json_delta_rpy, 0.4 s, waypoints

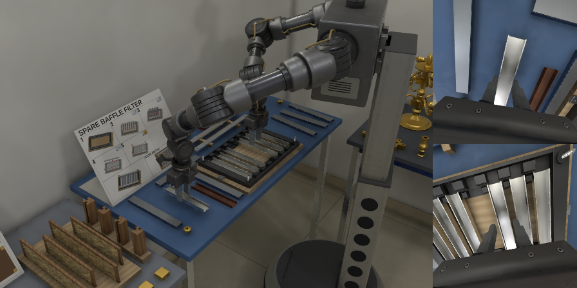R 369 -7 915, 3 0 -100, -30 -96 -1, 36. L 506 406 896, 0 0 -100, -30 -95 0, 29. Base. Camera -80 1573 1949, 31 -78 -54, -93 -36 -1

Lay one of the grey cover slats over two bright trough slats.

{"right": {"position": {"x": -19.8, "y": -69.4, "z": 36.4}, "rotation": {"roll": 0.0, "pitch": 0.3, "yaw": -1.0}, "grip": 0.35}, "left": {"position": {"x": -21.1, "y": -64.0, "z": 55.5}, "rotation": {"roll": 0.1, "pitch": 0.4, "yaw": 0.1}, "grip": 0.00}, "base": {"forward": -0.1, "left": 0.0, "turn_left": 0.0}}
